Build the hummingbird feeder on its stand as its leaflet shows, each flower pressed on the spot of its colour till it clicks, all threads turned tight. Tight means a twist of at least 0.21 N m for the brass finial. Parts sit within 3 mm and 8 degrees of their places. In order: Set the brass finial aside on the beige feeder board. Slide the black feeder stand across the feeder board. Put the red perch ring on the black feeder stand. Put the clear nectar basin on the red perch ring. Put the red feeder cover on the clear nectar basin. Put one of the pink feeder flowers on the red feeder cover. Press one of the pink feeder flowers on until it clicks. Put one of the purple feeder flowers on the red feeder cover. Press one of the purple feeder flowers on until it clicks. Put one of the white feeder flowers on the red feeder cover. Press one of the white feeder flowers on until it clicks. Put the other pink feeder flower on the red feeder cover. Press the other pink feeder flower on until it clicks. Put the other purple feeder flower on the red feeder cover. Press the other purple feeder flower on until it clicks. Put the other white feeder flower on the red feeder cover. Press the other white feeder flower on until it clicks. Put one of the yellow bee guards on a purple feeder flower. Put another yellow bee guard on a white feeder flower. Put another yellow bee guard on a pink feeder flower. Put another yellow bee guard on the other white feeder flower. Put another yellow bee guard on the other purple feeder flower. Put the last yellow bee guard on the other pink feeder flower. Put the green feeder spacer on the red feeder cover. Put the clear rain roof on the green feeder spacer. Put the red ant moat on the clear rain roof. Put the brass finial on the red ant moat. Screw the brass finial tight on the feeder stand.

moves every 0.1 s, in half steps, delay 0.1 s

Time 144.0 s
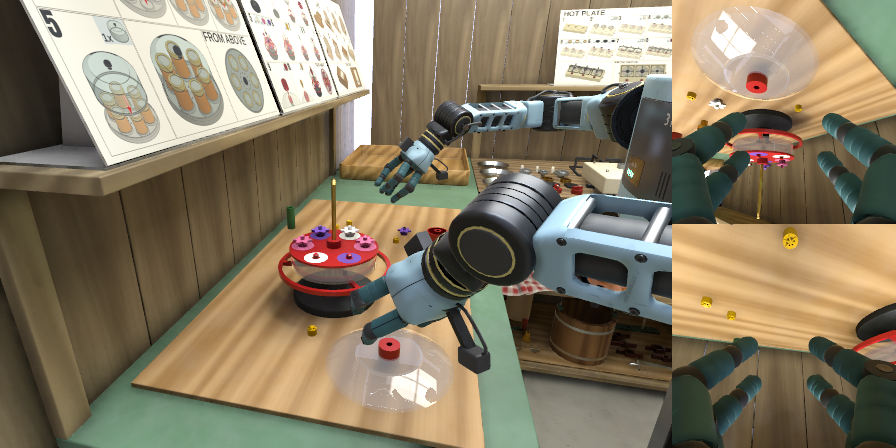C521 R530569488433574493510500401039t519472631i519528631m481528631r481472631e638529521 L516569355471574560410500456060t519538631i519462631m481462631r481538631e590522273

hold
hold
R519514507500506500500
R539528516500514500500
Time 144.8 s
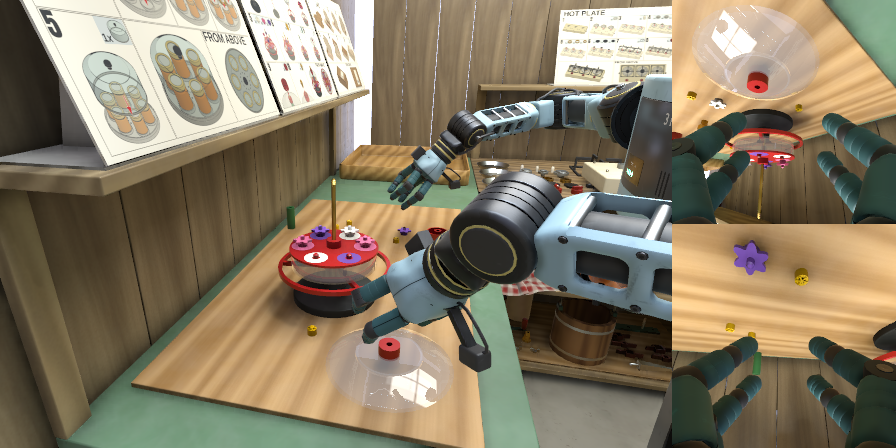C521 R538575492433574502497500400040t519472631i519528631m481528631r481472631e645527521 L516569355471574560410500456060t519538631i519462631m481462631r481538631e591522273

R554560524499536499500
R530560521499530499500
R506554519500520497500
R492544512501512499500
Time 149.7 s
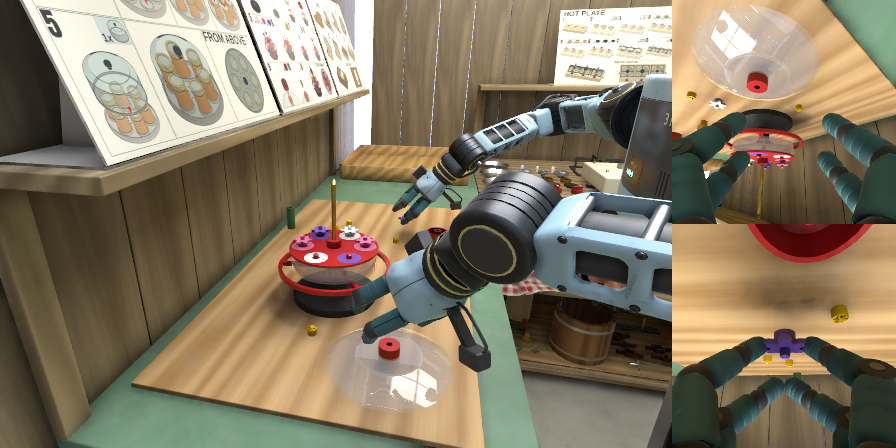C521 R541587499436574520471500404026t519480631i519522631m481508627r481492627e644530521 L516569355471574560410500456060t519538631i519462631m481462631r481538631e591522273

R500426392e445516499
R496432379500498500500e420522492
R488440373500496500500
R478448371500494500500
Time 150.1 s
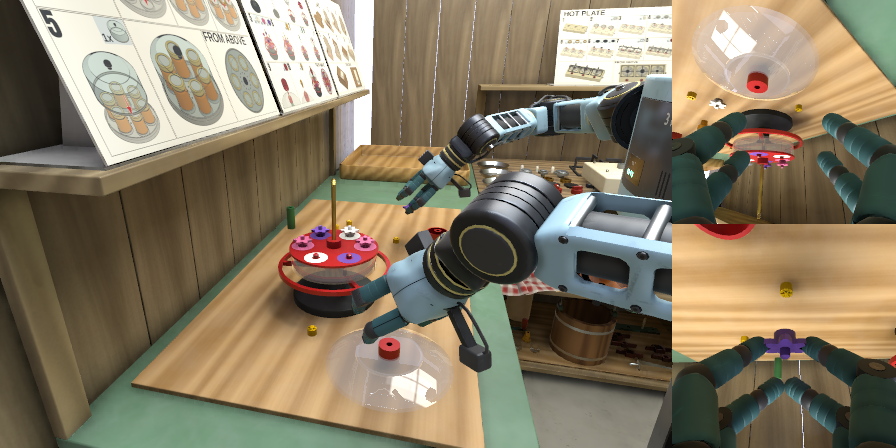C521 R541574484436574519472500404026t519480631i519522631m481508627r481492627e636531520 L516569355471574560410500456060t519538631i519462631m481462631r481538631e591522273

R467454371499492501500
R459462370499492501500
R450468373500490500500e368522431
R441470375500488500500e375510424
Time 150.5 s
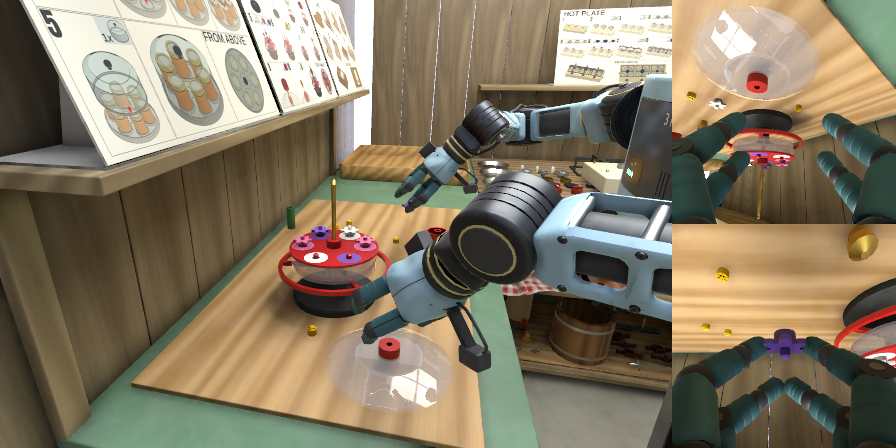C521 R536567462435575516476500403026t519480631i519522631m481508627r481492627e616537514 L516569355471575560410500456060t519538631i519462631m481462631r481538631e591522273

R436472378500488500500e385502418
R433476380499486501500e397498410
R431478382500486503500e409494407
R428482384500486503500
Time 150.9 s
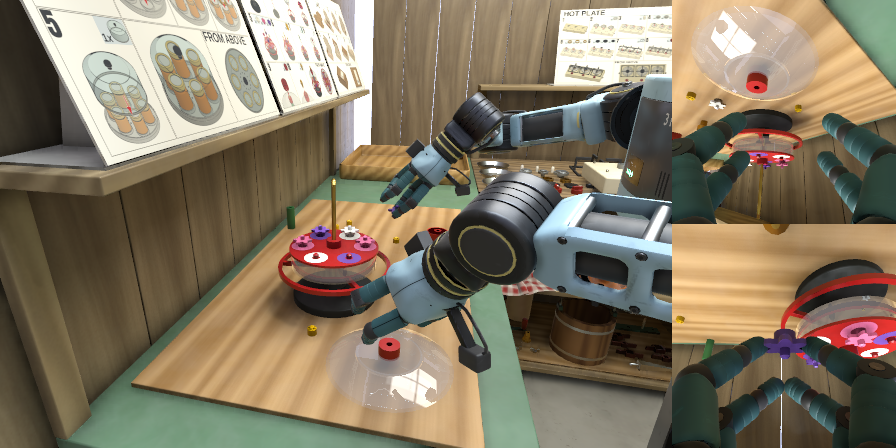C521 R525562441435575512482500402026t519480631i519522631m481508627r481492627e596539500 L516569355471574560410500456060t519538631i519462631m481462631r481538631e591522273

R424488386500486503500
R421498391499486501500
R424512407499488501500
R433526426499490501500
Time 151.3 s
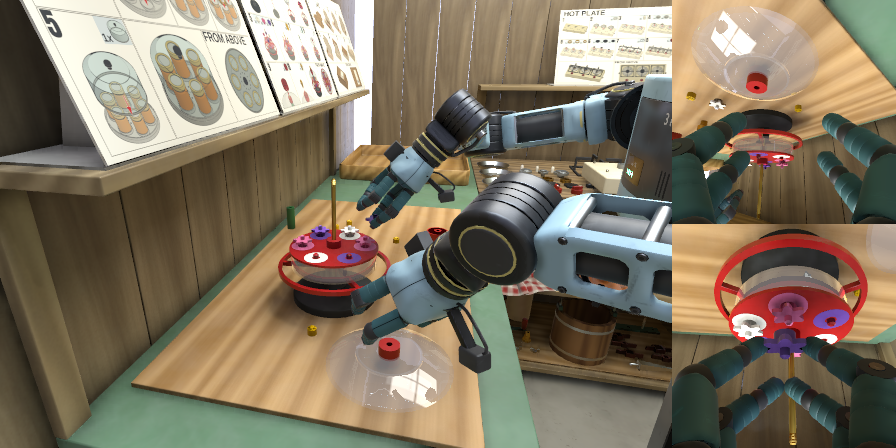C521 R512560422434575508489501401026t519480631i519522631m481508627r481492627e583537484 L516569355471574560410500456060t519538631i519462631m481462631r481538631e591522273

R450532453498492504500
R467534476
R482524492
R493514501499498501500
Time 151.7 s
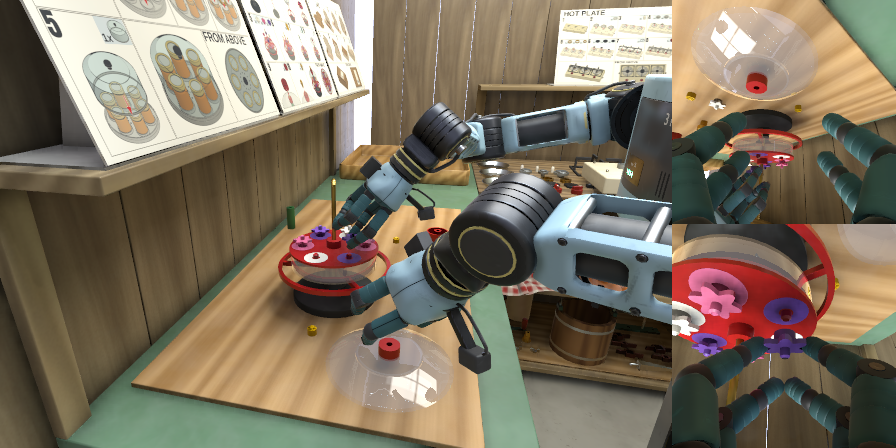C521 R503564412434575505493501400026t519480631i519522631m481508627r481492627e579538473 L516569355471574560410500456060t519538631i519462631m481462631r481538631e591522273

hold
hold
hold
hold
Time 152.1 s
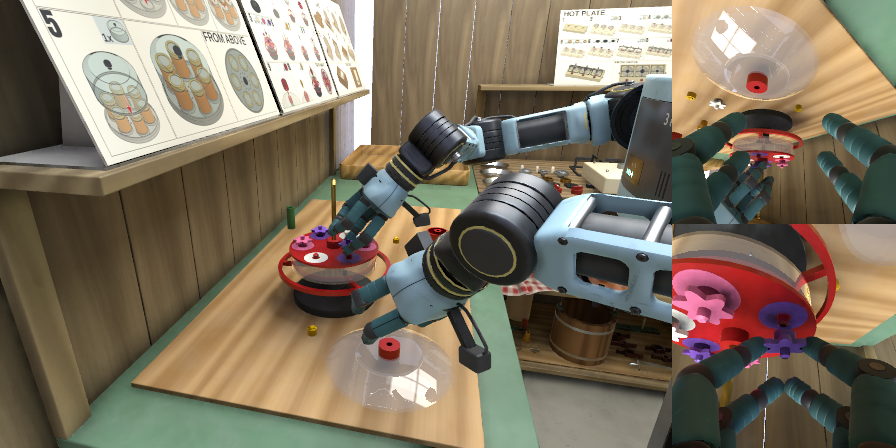C521 R501567411433574504494500400026t519480631i519522631m481508627r481492627e579539473 L516569355471574560410500456060t519538631i519462631m481462631r481538631e591522273

hold
hold
R503498503
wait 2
R506504503500496500500
R506512503
R506518503500496500500
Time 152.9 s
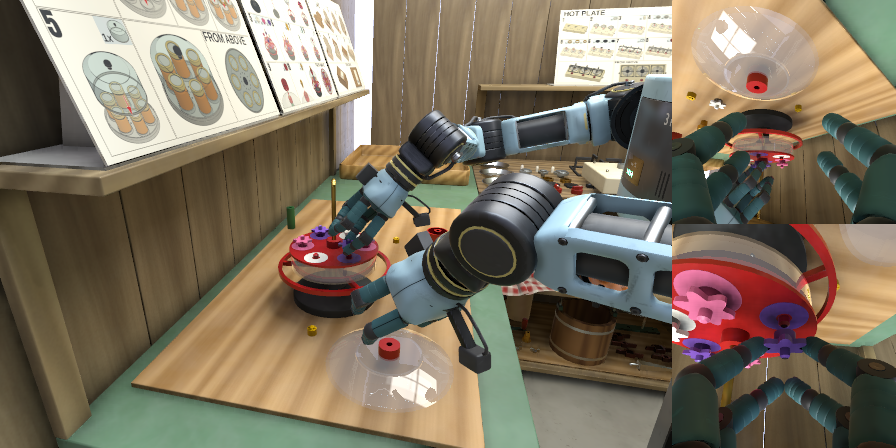C521 R502567411433574503495500400026t519480631i519522631m481508627r481492627e579539473 L516569355471574560410500456060t519538631i519462631m481462631r481538631e591522273

R503518503
R503512503
Rt500506499i500488497
Rt500502500i500496499
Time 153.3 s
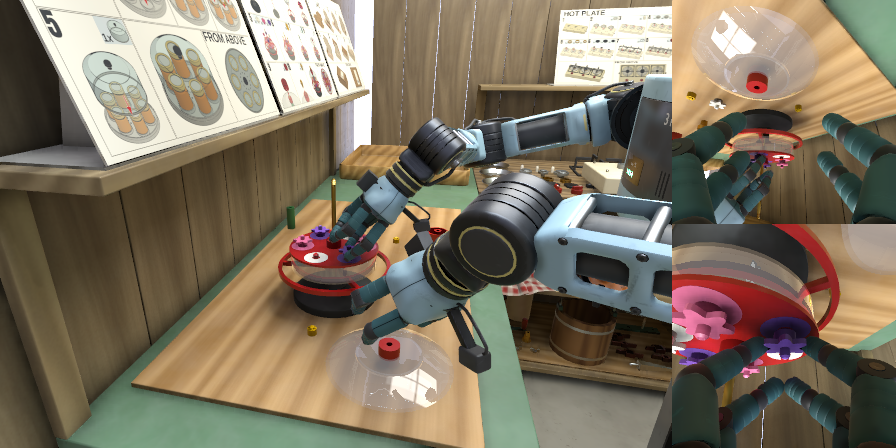C521 R502570412433574502497500400026t519480631i519522631m481508627r481492627e579540474 L516569355471574560410500456060t519538631i519462631m481462631r481538631e591522273

Rt500499500i500501500m500501500r500499500
Rt500497500i500503500m500503501r500497501
Rt500495500i500505500m500506501r500494501
Rt500493500i500506500m500514503r500486503
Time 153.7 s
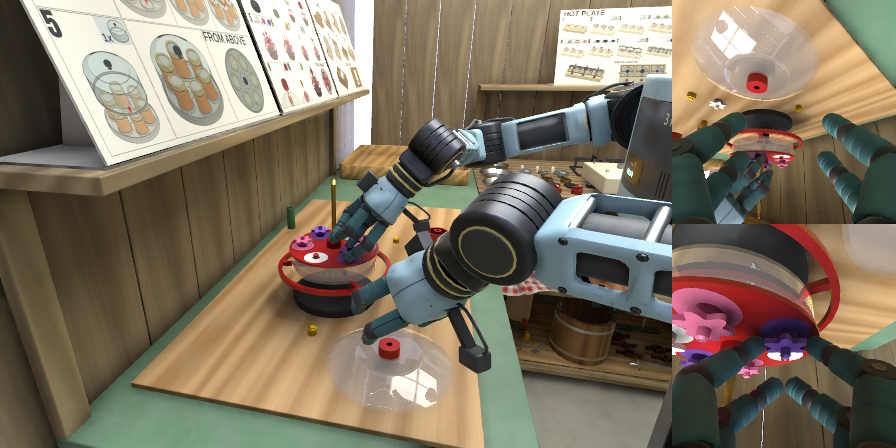C521 R502570412433574502497500400032t519477631i519525631m481509627r481491627e580540474 L516569355471574560410500456060t519538631i519462631m481462631r481538631e591522273

Rt500497500i500504500m500514503r500486503
Ri500499500m500512502r500488502
R503496500i500498500m500507501r500492501
R503484500m500504501
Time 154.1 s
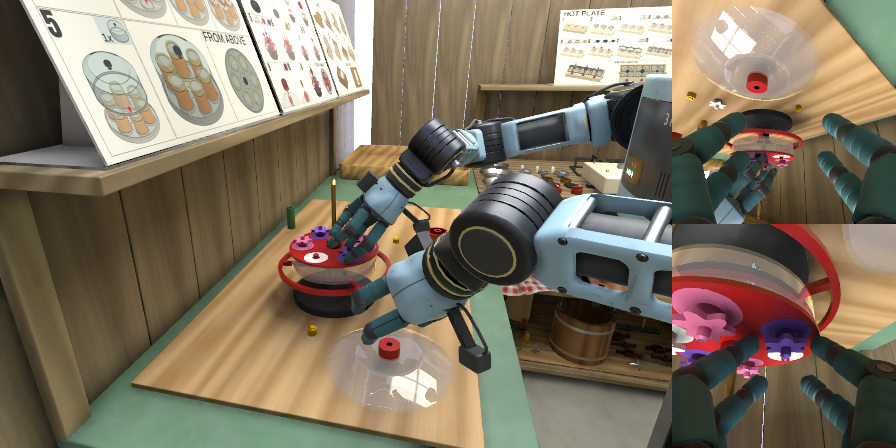C521 R502570412433574502497500400040t519473631i519529631m481522630r481478630e580540474 L516569355471574560410500456060t519538631i519462631m481462631r481538631e591522273

R503472500m500503501
R503474500
hold
hold
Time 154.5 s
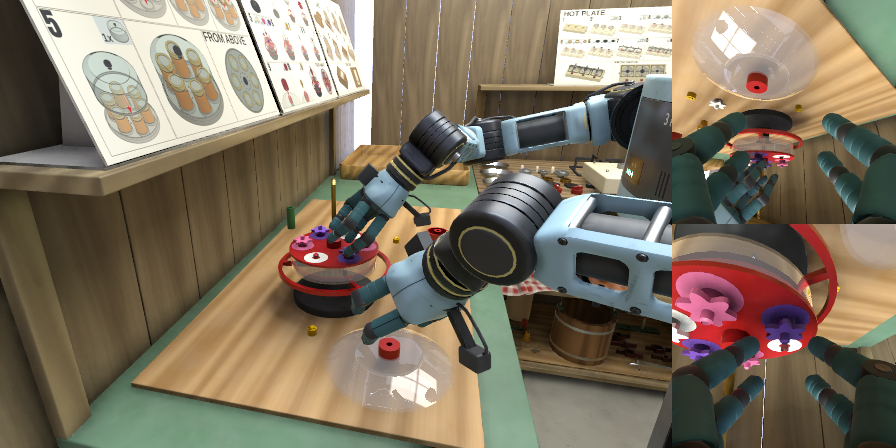C521 R502567412433574502497500400038t519473631i519527631m481527631r481474631e579539474 L516569355471574560410500456060t519538631i519462631m481462631r481538631e591522273

hold
hold
Rt500512500i500488500m500488500r500511501
hold
Rt500512500i500487500m500488500r500511500
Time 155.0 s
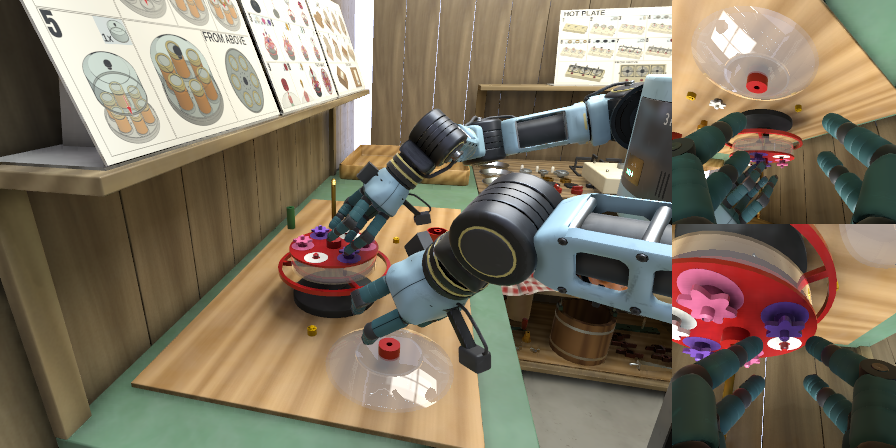C521 R502566412433574502497500400027t519479631i519522631m481522631r481478631e579539474 L516569355471574560410500456060t519538631i519462631m481462631r481538631e591522273

Rt500505499i500492498m500492498r500507498
Rt500515494i500477490m500477490r500522490
Rt500506498i500492497m500492497r500508497
R503502503t500512495i500483492m500483492r500517492
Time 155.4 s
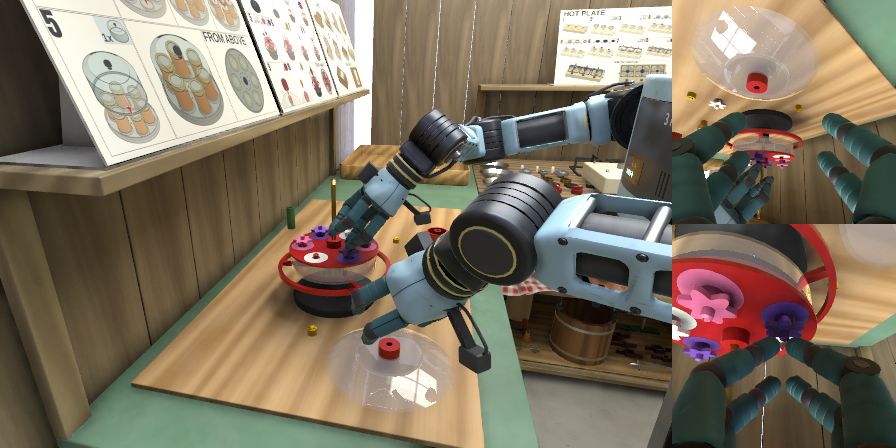C521 R502566412433574502497500400000t519492629i519505628m481506628r481493628e579539474 L516569355471574560410500456060t519538631i519462631m481462631r481538631e591522273

R503510500t500495502i500507503m500507503r500494503
R503518500
R501524501i500507503r500494503
R501524501i500507503
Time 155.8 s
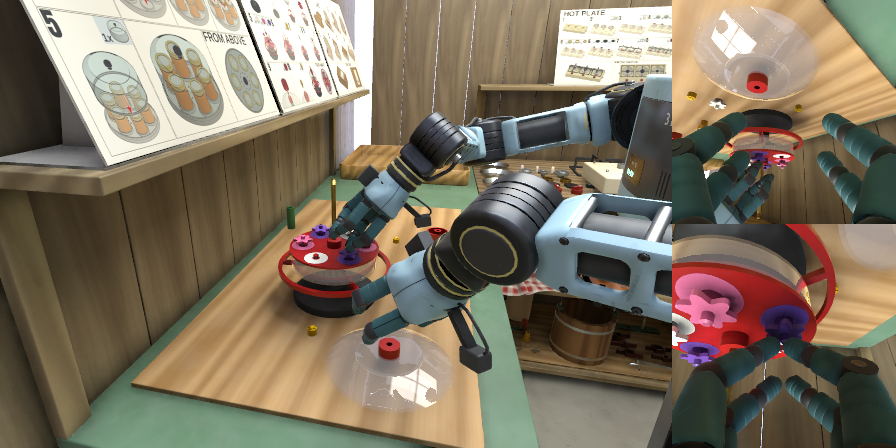C521 R502568411433574502497500400003t519489630i519509629m481510630r481489630e579539474 L516569355471574560410500456060t519538631i519462631m481462631r481538631e591522273

Ri500505503
Rt500497502
Ri500503502m500499500r500501500
Rt501502499i500495498m500493497r500508497
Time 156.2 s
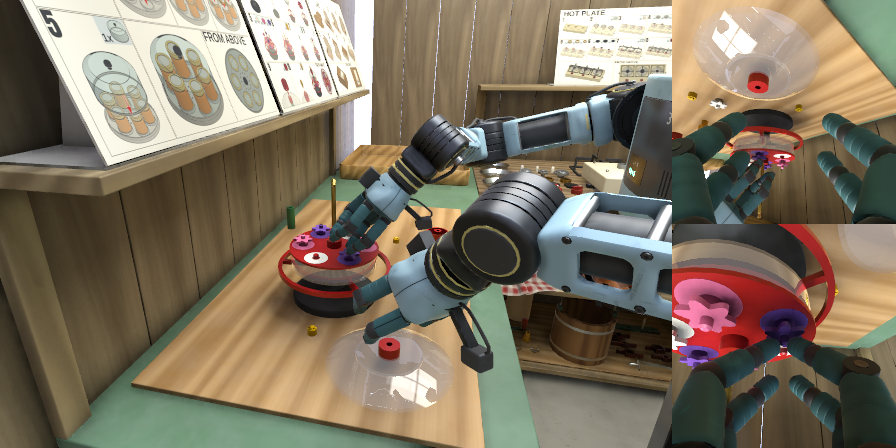C521 R502568411433574502497500400004t518490630i519510630m481512631r481488631e579540474 L516569355470574560410500456060t519538631i519462631m481462631r481538631e591522273

Rt501502499
R497514503t501503499i500494498m500493498 L500500506t500495500i500505500m500505500r500495500
R500496503 L507504523500496500500
R503478506m500497499e497482506 L519510545500490500500t500495500i500505500m500505500r500495500
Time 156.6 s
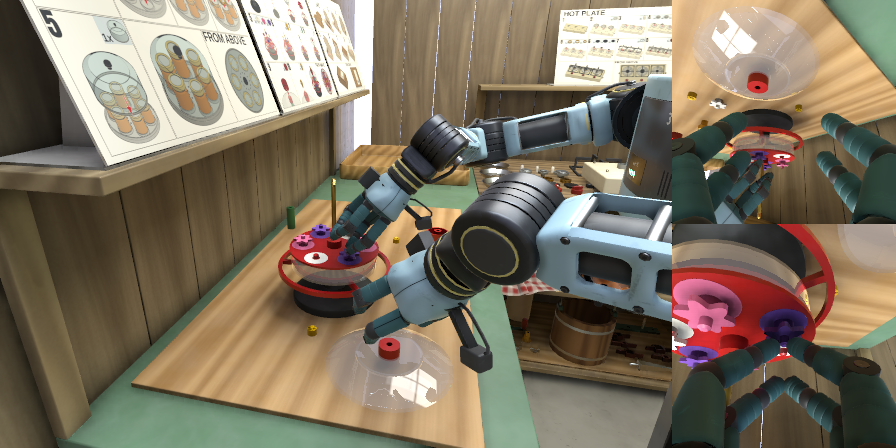C521 R502568411433574502497500400004t518490629i519510629m481507629r481493629e579540474 L516569355470574560410500456056t519536631i519464631m481464631r481536631e590522273

R511458512 L536512576500484500500t500495500i500505500m500505500r500495500
R526444523500500500500r500503499 L550510598500476500500t500495500i500505500m500505500r500495500
R549448545500500497500t500496502i500506502m500506502r500494502 L561510612500472500500t500499500i500502500m500502500r500498500
R567464569500500494500 L563514618500470500500t500491498i500515497m500515497r500485497
